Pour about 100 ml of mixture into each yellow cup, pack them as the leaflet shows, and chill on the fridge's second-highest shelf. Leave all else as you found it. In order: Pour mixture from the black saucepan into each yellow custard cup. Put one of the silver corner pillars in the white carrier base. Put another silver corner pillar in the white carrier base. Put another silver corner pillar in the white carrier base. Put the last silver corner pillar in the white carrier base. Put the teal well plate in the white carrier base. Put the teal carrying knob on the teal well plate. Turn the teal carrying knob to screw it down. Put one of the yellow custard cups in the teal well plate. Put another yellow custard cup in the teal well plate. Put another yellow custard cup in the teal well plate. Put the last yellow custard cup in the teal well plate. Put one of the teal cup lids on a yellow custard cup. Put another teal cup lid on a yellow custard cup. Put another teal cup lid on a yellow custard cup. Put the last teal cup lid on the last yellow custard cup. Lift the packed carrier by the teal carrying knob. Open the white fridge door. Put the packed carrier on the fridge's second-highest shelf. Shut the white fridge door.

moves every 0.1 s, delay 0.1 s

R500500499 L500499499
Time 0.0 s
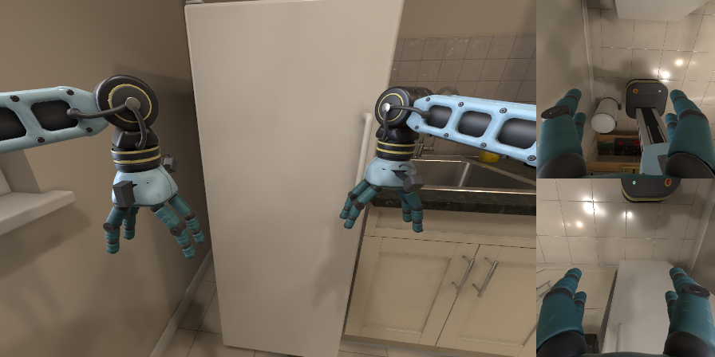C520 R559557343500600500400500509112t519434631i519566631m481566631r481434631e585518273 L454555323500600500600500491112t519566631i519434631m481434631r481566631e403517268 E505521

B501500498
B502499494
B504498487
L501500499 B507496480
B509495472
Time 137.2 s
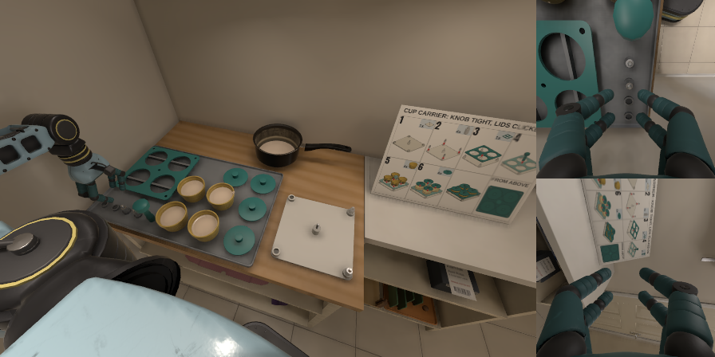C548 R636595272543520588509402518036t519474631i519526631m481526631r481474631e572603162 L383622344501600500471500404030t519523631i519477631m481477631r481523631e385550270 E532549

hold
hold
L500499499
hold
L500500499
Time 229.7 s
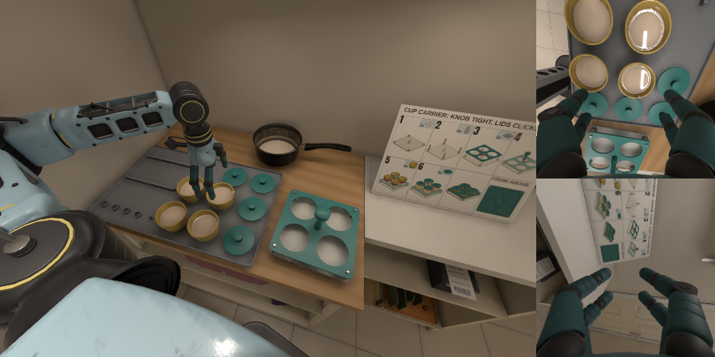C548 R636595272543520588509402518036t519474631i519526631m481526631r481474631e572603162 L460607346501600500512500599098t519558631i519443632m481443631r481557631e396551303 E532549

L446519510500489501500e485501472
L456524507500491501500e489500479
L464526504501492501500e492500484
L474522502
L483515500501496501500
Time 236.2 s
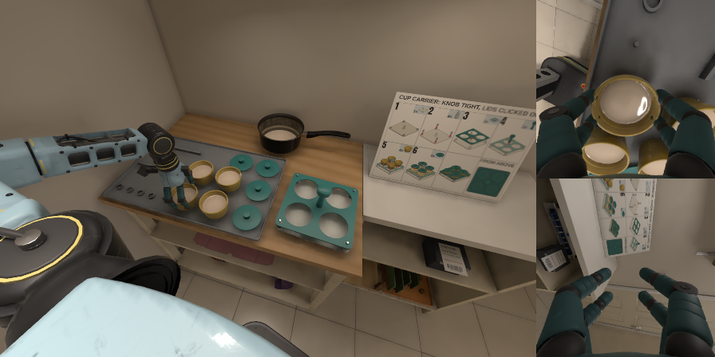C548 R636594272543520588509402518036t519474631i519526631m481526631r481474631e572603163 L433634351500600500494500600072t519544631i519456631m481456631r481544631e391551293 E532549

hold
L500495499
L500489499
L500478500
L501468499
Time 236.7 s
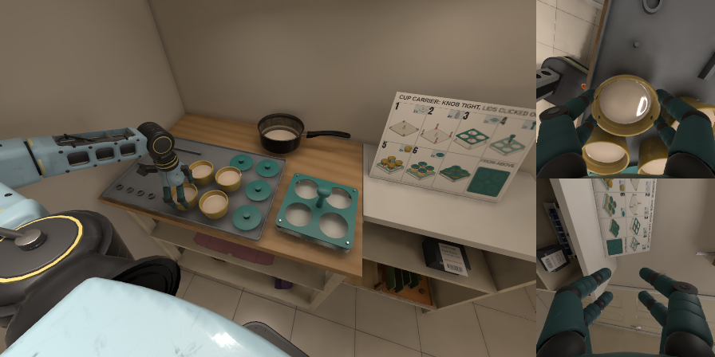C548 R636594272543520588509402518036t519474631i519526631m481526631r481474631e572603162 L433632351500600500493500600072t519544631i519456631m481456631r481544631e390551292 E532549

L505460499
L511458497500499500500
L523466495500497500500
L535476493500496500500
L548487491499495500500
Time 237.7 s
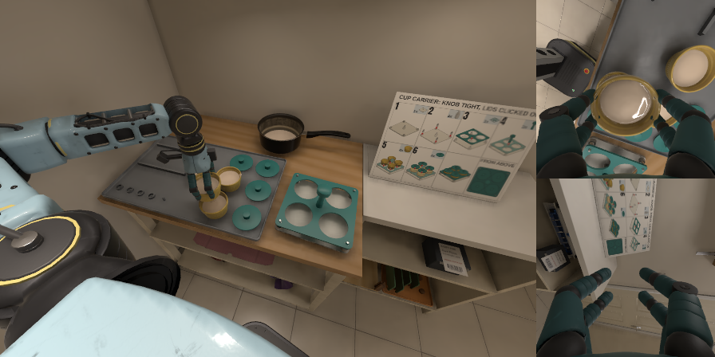C548 R636594272543520588509402518036t519474631i519526631m481526631r481474631e572604162 L460615346499600500482500598072t519544631i519456631m481456631r481544631e398552306 E532549

L560499487500493499500e534504538
L560498487500493499500e538502538
L559498488500493499500e543501536
L559499488500493500500e546500534
L559499488500494500500e550502531
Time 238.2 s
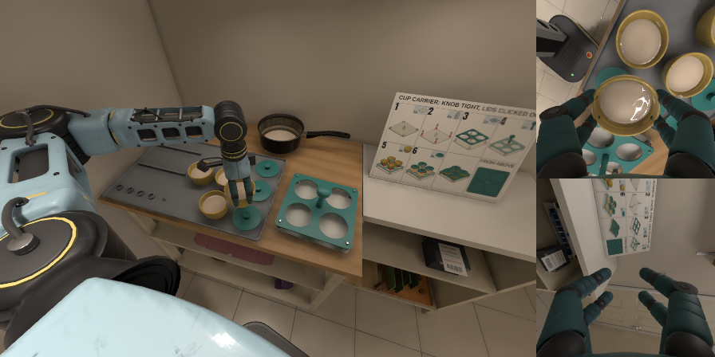C548 R636594272543520588509402518036t519474631i519526631m481526631r481474631e572604162 L486615341500600500472500596072t519544631i519456631m481456631r481544631e415554322 E532549

L559499488500494499500e552503527
L559498488500493499500e553503523
L558499488501493499500
L555501489501494499500
L549505490501495499500
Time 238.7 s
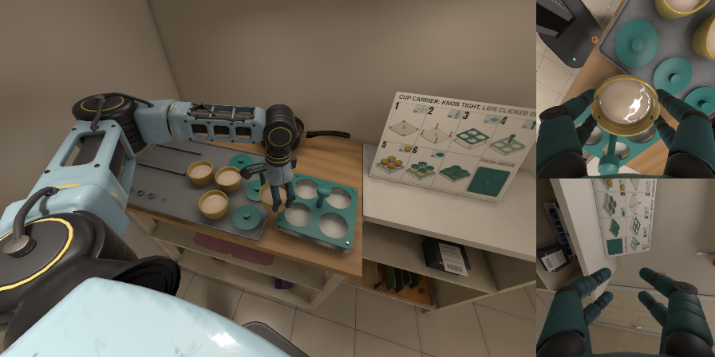C548 R636594272543520588509402518036t519474631i519526631m481526631r481474631e571603162 L511615337499600500462500593072t519544631i519456631m481456631r481544631e438555332 E532549

L536513493500496499500
L523521497
L512527500
L505528501
L501527501
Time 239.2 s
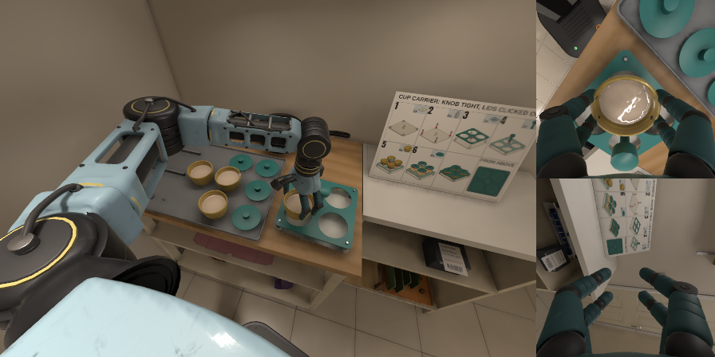C548 R636594272543520588509402518036t519474631i519526631m481526631r481474631e571603162 L524623335499600500458500591072t519544631i519456631m481456631r481544631e449559333 E532549

L499525500
L498520500e501506499
L498515499e500504499
L499508499e501501500
hold
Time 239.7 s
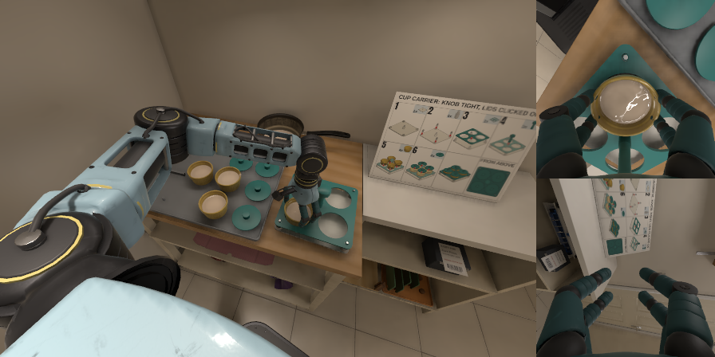C548 R636595272543520588509402518036t519474631i519526631m481526631r481474631e571603162 L524633335500600500458500591072t519544631i519456631m481456631r481544631e450563333 E532549

L499500499
hold
hold
hold
hold
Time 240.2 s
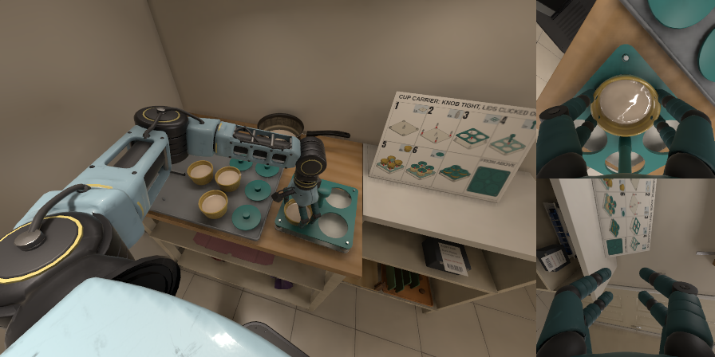C548 R636594272543520588509402518036t519474631i519526631m481526631r481474631e571603162 L524633335500600500458500591072t519544631i519456631m481456631r481544631e449562333 E532549

hold
L499500500t499489500i501516499m501517499r501484499
Lt500496500i500505500m500506500r500495500
Lt500501500i500499500m500499500r500501500
Lt500503500i500497500m500497500r500503500
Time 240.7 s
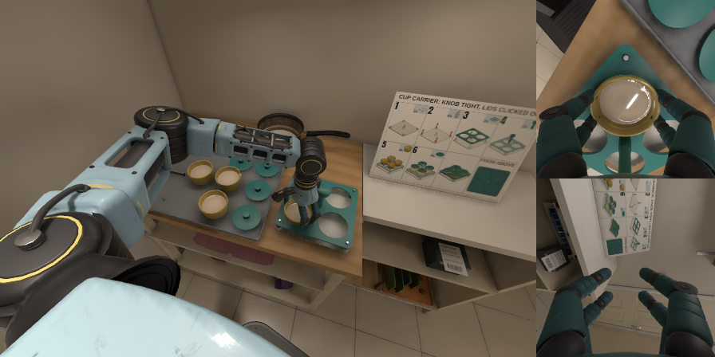C548 R636594272543520588509402518036t519474631i519526631m481526631r481474631e571603162 L524633335500600500458500591073t519545631i519455631m481455631r481544631e449562333 E532549

Lt500505500i500495500m500496500r500505500
Lt500510500i500491500m500491500r500510500
Lt500508500m500491500r500508500
Lt499504500i500495500m500495500
hold
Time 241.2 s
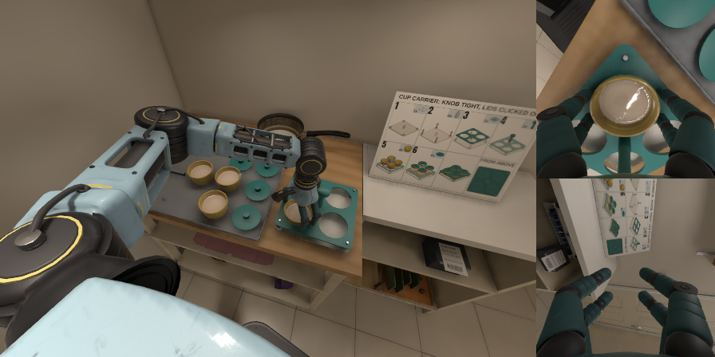C548 R636594272543520588509402518036t519474631i519526631m481526631r481474631e571603162 L524633335500600500458500591092t519555631i519446631m481446631r481553631e450562333 E532549

hold
hold
L499496499
L499492499
L499483499
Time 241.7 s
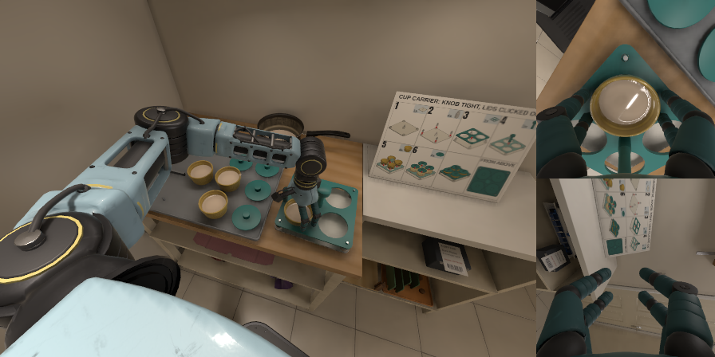C548 R636594272543520588509402518036t519474631i519526631m481526631r481474631e571603162 L524632335500600500458500591092t518554631i519446631m481446631r481554631e449562333 E532549

L499474500
L499464500
L497457500500499500500t500503500i500497500m500497500r500503500
L489460505500497500500
L479468510500494500500
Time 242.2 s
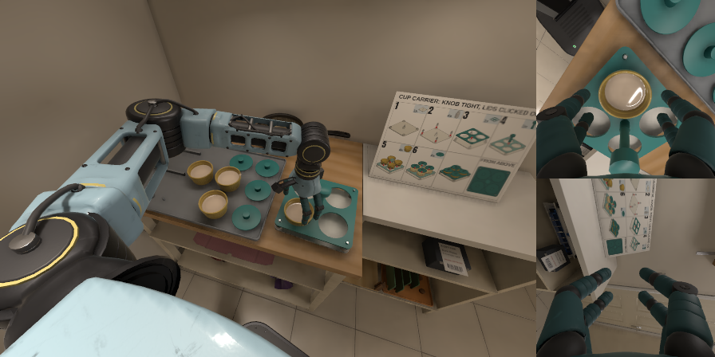C548 R636594272543520588509402518036t519474631i519526631m481526631r481474631e571603162 L524621335500600500458500591093t518555631i519445631m481446631r481554631e448558334 E532549

L465482517500490500500
L454492523500487500500e459494492
L447499526499485501500e455496489
L445502527499484501500e455497486
L445502527500484501500e457498484
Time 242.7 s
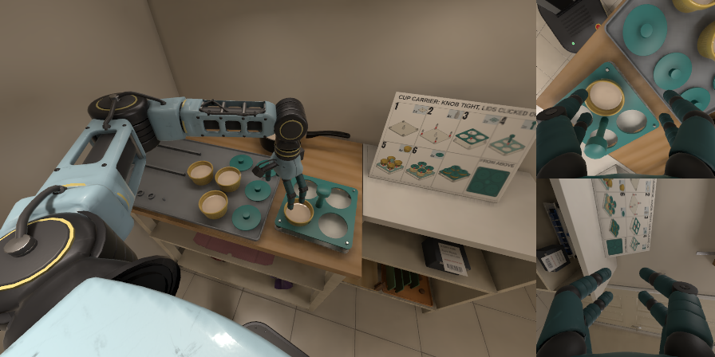C548 R636595272543520588509402518036t519474631i519526631m481526631r481474631e571603162 L508614344500600500444500583098t518557631i519443631m481443631r481557631e430555330 E532549

L445502527500484500500e460499482
L445502527500484500500e463499481
L445502527500484500500e467498481
L445501527501484501500
L446501528501484501500
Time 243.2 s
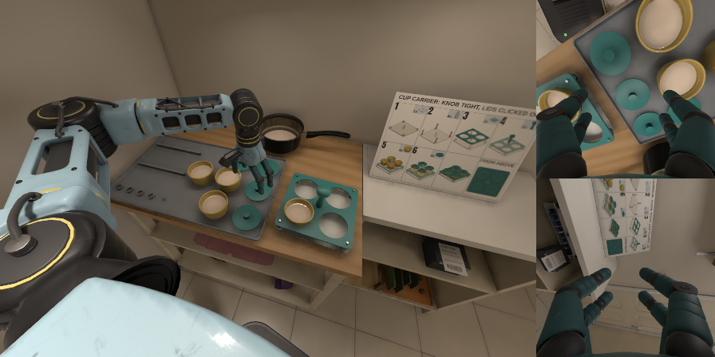C548 R636594272543520588509402518036t519474631i519526631m481526631r481474631e572603162 L484615356501600500426501567098t518557631i519443631m481443631r481557631e414554322 E532549

L445502528500484501500
L444502528500483501500
L443502528500483501500
L443503528501483501500
L448505525501485500500
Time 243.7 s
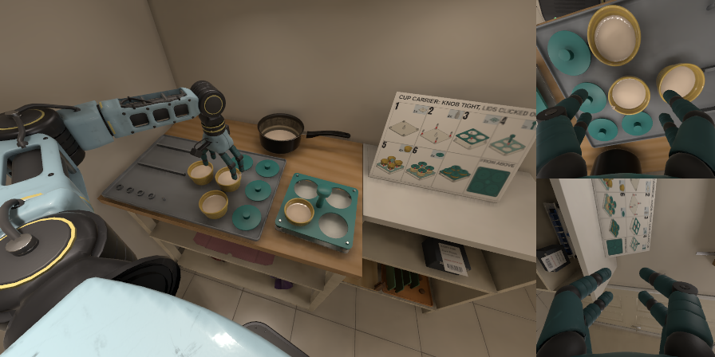C548 R636594272543520588509402518036t519474631i519526631m481526631r481474631e572603162 L463615367500600500413500549098t518557631i519443631m481443631r481557631e407553315 E532549

L455506522501487500500
L463507518501489501500
L470507515500491501500
L478506510500494501500
L486504507501496500500
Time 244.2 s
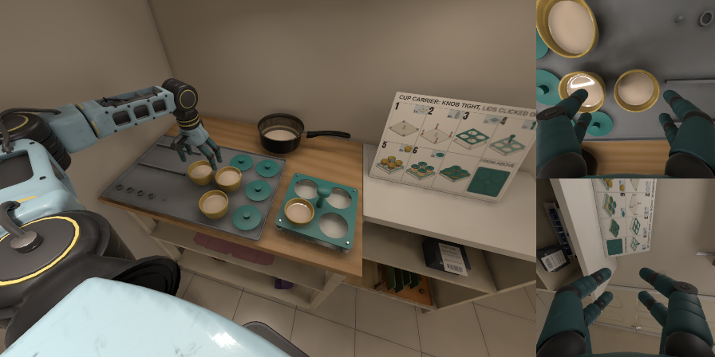C548 R636594272543520588509402518036t519474631i519526631m481526631r481474631e572603162 L443619377500600500405500530098t518557631i519443631m481443631r481557631e404554312 E532549

L492502503
hold
hold
hold
L501503499
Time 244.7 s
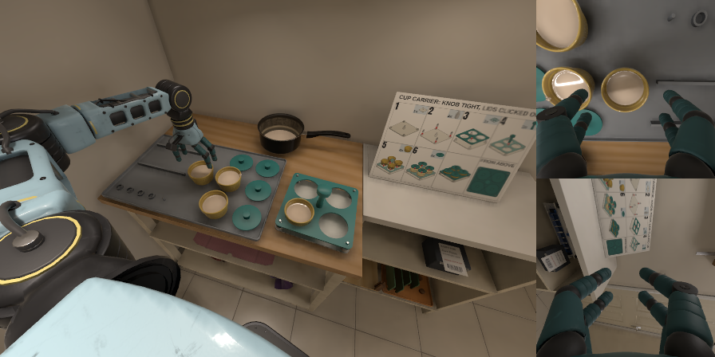C548 R636594272543520588509402518036t519474631i519526631m481526631r481474631e572603162 L440620378500600500404500528098t518557631i519443631m481443631r481557631e403554312 E532549

L501508498
L501516498
L501521498
L501525499
L500526499
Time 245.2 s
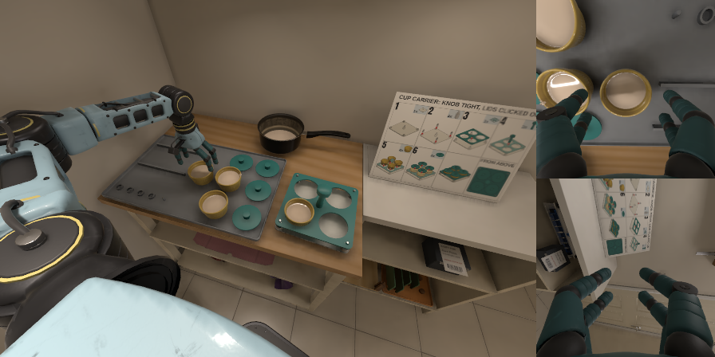C548 R636594272543520588509402518036t519474631i519526631m481526631r481474631e572603162 L441625378500600500404500528098t518557631i519443631m481443631r481557631e404555313 E532549

L500522499500500500500
L500517499
L500510498
hold
hold
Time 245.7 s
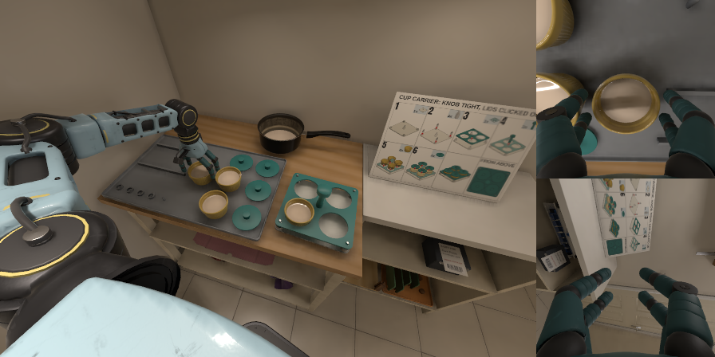C548 R636594272543520588509402518036t519474631i519526631m481526631r481474631e572603162 L441633378500600500404500528098t518557631i519443631m481443631r481557631e405556314 E532549

L500499499t500494500i500505500m500505500r500496500
hold
Lt500494500i500505500m500505500r500496500
Lt500494500i500505500m500505500r500496500
Lt500494500i500505500m500505500r500496500
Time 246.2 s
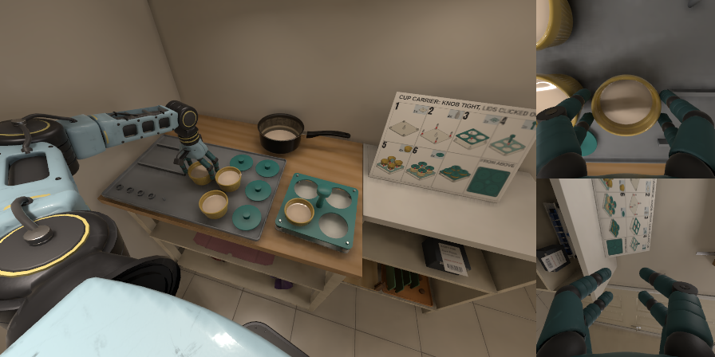C548 R636594272543520588509402518036t519474631i519526631m481526631r481474631e572603162 L441634378500600500404500528088t518551631i519447631m481447631r481553631e405556314 E532549

Lt500494500i500505500m500505500r500495500
Lt500499500i500505500m500505500r500495500
Li500505500m500505500r500495500
Li500505500m500505500r500495500
Li500501500m500505500r500495500
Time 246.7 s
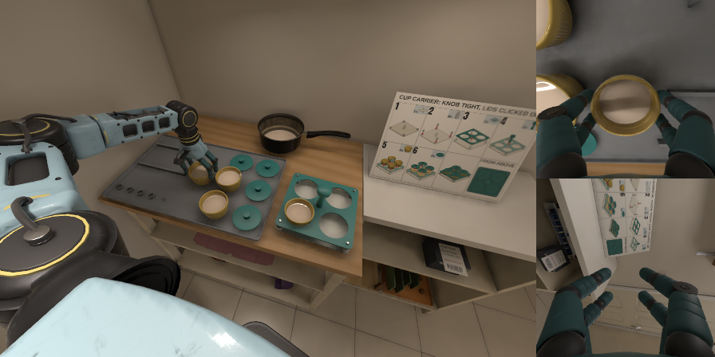C548 R636594272543520588509402518036t519474631i519526631m481526631r481474631e572603162 L441634378500600500404500528078t518547631i519453631m481454631r481547631e405556314 E532549

Lt500496500i500504500
Lt500490500i500512500m500512500r500488500
Lt500485500i500521499m500520499r500480499
Lt500484500i500523499m500522499r500478499
hold
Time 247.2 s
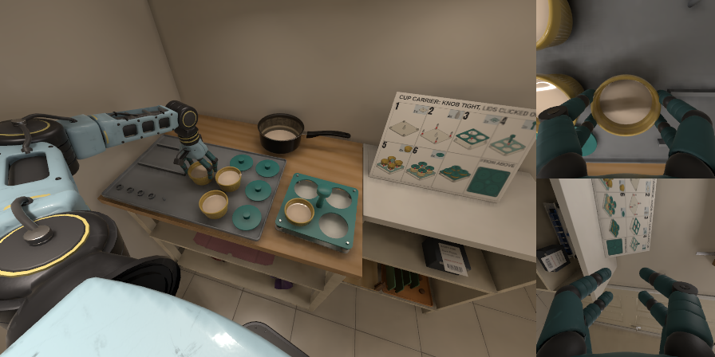C548 R636594272543520588509402518036t519474631i519526631m481526631r481474631e572603162 L441634378500600500404500528074t518546631i519455631m481456631r481545631e405556314 E532549

hold
hold
hold
L500495499
L500489499
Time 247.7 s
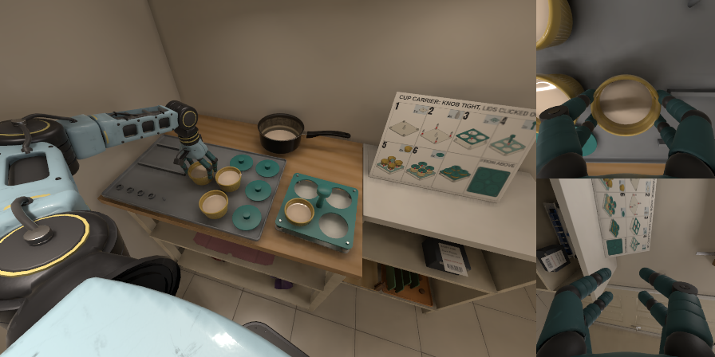C548 R636594272543520588509402518036t519474631i519526631m481526631r481474631e572603162 L441634378500600500404500528073t518545631i519456631m481456631r481545631e405556314 E532549

L500477499
L501467499
L505459498500499500500
L511458497500497500500
L524465495500494500500
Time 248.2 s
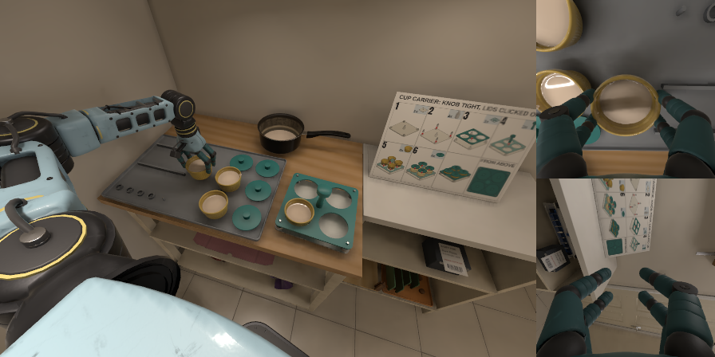C548 R636594272543520588509402518036t519474631i519526631m481526631r481474631e572603162 L442623378500600500404500528073t518545631i519455631m481456631r481545631e404554312 E532549

L536476492500492500500
Re500500499 L549488490500490500500e516497516
L556494488500488500500
L559497488500487500500
L560498487499487500500
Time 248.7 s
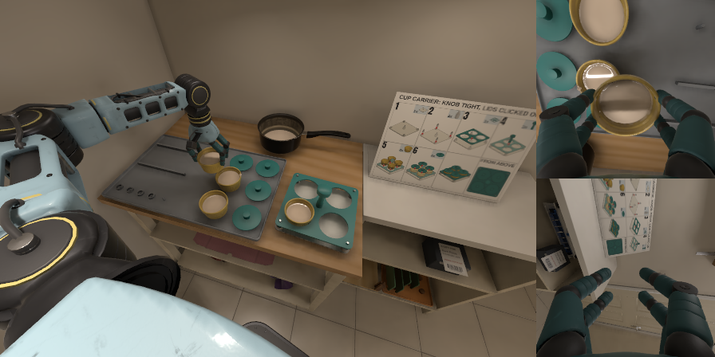C548 R636594272543520588509402518036t519474631i519526631m481526631r481474631e572603162 L456615375500600501401500516073t518545631i519455631m481456631r481545631e408553316 E532549

L561499487500487500500
L561499487500487500500
L560499487500487499500
L560499488500487499500
L560499488500486499500e541499518
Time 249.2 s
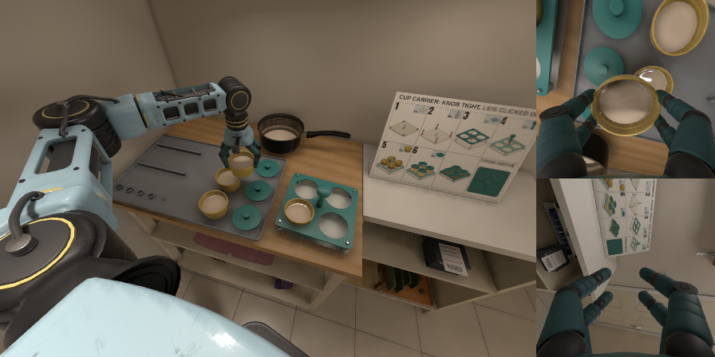C548 R636594272543520588509402518036t519474631i519526631m481526631r481474631e571603162 L485615370499600500400499494073t518545631i519455631m481456631r481545631e424555327 E532549

L560498488500486499500
L560498487501487499500
L560498487501487499500
L559499487501487500500
L559499488500487500500
